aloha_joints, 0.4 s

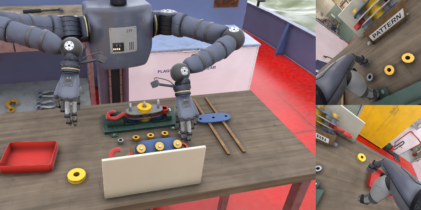R joints 128 61 -125 129 -114 76 -90, 479 -270 128, 0 0 -100, 94 -35 0, 72, tips 15 3 124, 24 90 125, 7 90 125, -10 40 66, -22 39 60. L joints 91 37 -103 110 50 -67 79, 553 99 20, 0 0 -100, -99 10 0, 76, tips 15 -1 125, 24 -92 126, 6 -92 126, -10 -41 64, -22 -40 57. Torso joints 639. Base. Camera 1387 -341 734, -78 32 -54, 35 93 4
[1.591, 0.651, -1.796, 1.926, 0.867, -1.172, 1.372, 0.80, 0.015, -0.001, 0.125, 0.024, -0.092, 0.126, 0.006, -0.092, 0.126, -0.010, -0.041, 0.064, -0.022, -0.040, 0.057, 2.241, 1.064, -2.179, 2.255, -1.988, 1.335, -1.567, 0.75, 0.015, 0.003, 0.124, 0.024, 0.090, 0.125, 0.007, 0.090, 0.125, -0.010, 0.040, 0.066, -0.022, 0.039, 0.060, 0.639, 0.000, 0.000, 0.000]

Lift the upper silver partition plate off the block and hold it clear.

[1.680, 0.649, -1.733, 1.996, 0.969, -1.269, 1.372, 0.80, 0.015, -0.001, 0.124, 0.024, -0.092, 0.126, 0.006, -0.093, 0.126, -0.010, -0.040, 0.066, -0.022, -0.040, 0.059, 2.242, 1.064, -2.179, 2.255, -1.987, 1.334, -1.568, 0.75, 0.015, 0.003, 0.124, 0.024, 0.091, 0.125, 0.007, 0.090, 0.125, -0.010, 0.040, 0.065, -0.021, 0.039, 0.060, 0.639, 0.000, 0.000, 0.000]
